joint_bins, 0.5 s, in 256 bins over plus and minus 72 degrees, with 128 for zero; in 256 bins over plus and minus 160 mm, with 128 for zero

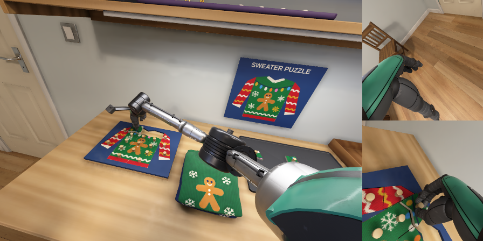R joints 70 23 -52 55 28 -62 40, 736 -229 46, 6 -3 -100, 97 -23 7, 5, tips 15 36 124, 24 56 125, 6 55 126, -10 41 62, -22 40 56. L joints -16 35 65 132 54 -99 8, 300 520 166, 1 -1 -100, -91 -41 0, 96, tips 15 12 123, 21 -106 124, 4 -106 125, -13 -107 122, -28 -104 102. Torso joints 226. Base. Head -34 27. Camera 141 -51 495, 66 -50 -56, -55 -83 8

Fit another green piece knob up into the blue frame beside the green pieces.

127 127 128 126 127 130 128 0 128 128 128 128 128 128 128 128 128 128 128 128 128 128 128 128 128 128 128 128 128 128 255 128 128 128 128 128 128 128 128 128 128 128 128 128 128 128 128 128 128 128 128 128
